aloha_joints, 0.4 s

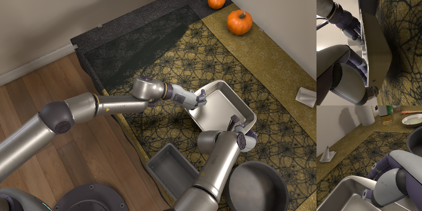R joints 3 68 41 105 -38 -37, 824 -298 67, 75 18 -63, 10 -98 -16, 3, tips 17 41 137, 24 66 138, 6 55 135, -12 57 134. L joints -11 78 55 -82 -26 -16, 813 -78 73, 82 -17 -54, 9 98 -16, 11, tips 18 -36 136, 24 -64 138, 6 -64 138, -12 -58 134. Camera 398 -170 861, 32 22 -92, 64 -77 4
[-0.196, 1.363, 0.961, -1.423, -0.456, -0.274, 0.10, 0.018, -0.036, 0.136, 0.024, -0.064, 0.138, 0.006, -0.064, 0.138, -0.012, -0.058, 0.134, 0.046, 1.182, 0.717, 1.840, -0.663, -0.640, 0.03, 0.017, 0.041, 0.137, 0.024, 0.066, 0.138, 0.006, 0.055, 0.135, -0.012, 0.057, 0.134]

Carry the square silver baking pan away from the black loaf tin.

[-0.205, 1.336, 0.988, -1.404, -0.440, -0.290, 0.00, 0.017, -0.051, 0.132, 0.023, -0.052, 0.134, 0.005, -0.057, 0.135, -0.012, -0.058, 0.134, 0.039, 1.164, 0.727, 1.831, -0.670, -0.638, 0.00, 0.019, 0.059, 0.130, 0.023, 0.054, 0.134, 0.005, 0.055, 0.135, -0.012, 0.057, 0.134]
